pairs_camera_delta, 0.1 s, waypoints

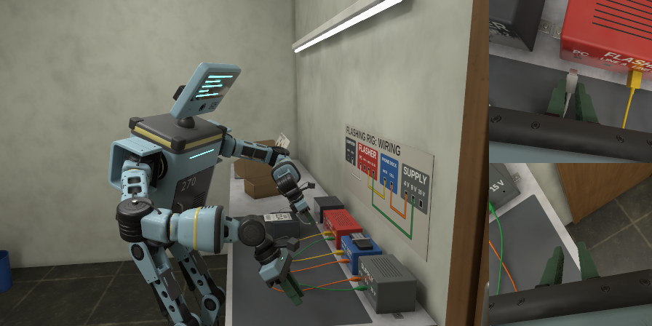R 137 343 890, 57 82 2, -31 24 -92, 23. L 292 252 1496, 55 81 21, 4 22 -97, 16. Base. Camera 647, -6 -97 -23

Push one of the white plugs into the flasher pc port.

R: position x=+0 y=+0 z=-1 rotation rx=+0.0 ry=+0.0 rz=-0.1 | L: position x=+14 y=+0 z=-2 rotation rx=+0.0 ry=+0.9 rz=+0.2 grip=-16 | base forward=+0 left=+1 turn_left=+0.0
